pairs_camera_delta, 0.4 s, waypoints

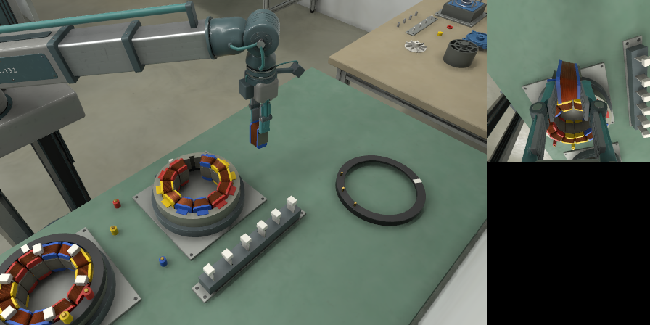R 39 -98 893, 1 69 72, 47 64 -61, 29. Base. Camera 767, -1 -69 -73

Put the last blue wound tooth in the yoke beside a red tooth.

position x=-142 y=+0 z=-27 rotation rx=+0.3 ry=+8.2 rz=+8.7 grip=-28 | base forward=+0 left=+0 turn_left=+0.0
